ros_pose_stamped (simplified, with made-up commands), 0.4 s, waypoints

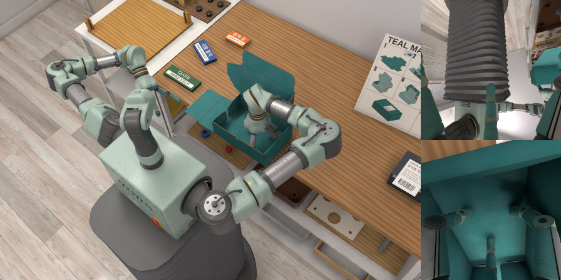R 426 -36 18, 0 1 -100, -76 65 1, 75, tips 0 -46 147, 39 23 147, -40 23 147. L 261 324 63, -34 -75 -58, 92 -12 -38, 142, tips 0 111 126, 98 -56 127, -11 -6 148. Base. Camera -248 -616 1346, 35 45 -83, 67 -74 -12
right_pose: {position: {x: 0.4261, y: -0.0356, z: 0.0175}, orientation: {x: 0.419, y: -0.908, z: -0.004, w: 0.001}}
right_gripper: {position: 0.0753}
right_thumb: {thumb_x: 0.0000, thumb_y: -0.0458, thumb_z: 0.1468}
right_index: {index_x: 0.0393, index_y: 0.0228, index_z: 0.1466}
right_middle: {middle_x: -0.0396, middle_y: 0.0229, middle_z: 0.1467}
left_pose: {position: {x: 0.2614, y: 0.3243, z: 0.0631}, orientation: {x: 0.610, y: 0.645, z: -0.435, w: 0.151}}
left_gripper: {position: 0.1417}
left_thumb: {thumb_x: 0.0000, thumb_y: 0.1115, thumb_z: 0.1264}
left_index: {index_x: 0.0977, index_y: -0.0563, index_z: 0.1268}
left_middle: {middle_x: -0.0107, middle_y: -0.0061, middle_z: 0.1484}
base: {forward: 0.0000, left: 0.0000, turn_left: 0.000}

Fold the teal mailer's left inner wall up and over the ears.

right_pose: {position: {x: 0.4255, y: -0.0375, z: 0.0038}, orientation: {x: 0.419, y: -0.908, z: 0.000, w: -0.002}}
right_gripper: {position: 0.0741}
right_thumb: {thumb_x: 0.0000, thumb_y: -0.0456, thumb_z: 0.1466}
right_index: {index_x: 0.0395, index_y: 0.0224, index_z: 0.1487}
right_middle: {middle_x: -0.0386, middle_y: 0.0213, middle_z: 0.1476}
left_pose: {position: {x: 0.2619, y: 0.3195, z: 0.0398}, orientation: {x: 0.604, y: 0.650, z: -0.434, w: 0.155}}
left_gripper: {position: 0.1395}
left_thumb: {thumb_x: 0.0000, thumb_y: 0.1122, thumb_z: 0.1262}
left_index: {index_x: 0.0980, index_y: -0.0564, index_z: 0.1265}
left_middle: {middle_x: -0.0070, middle_y: -0.0036, middle_z: 0.1472}
base: {forward: -0.0001, left: 0.0001, turn_left: 0.000}
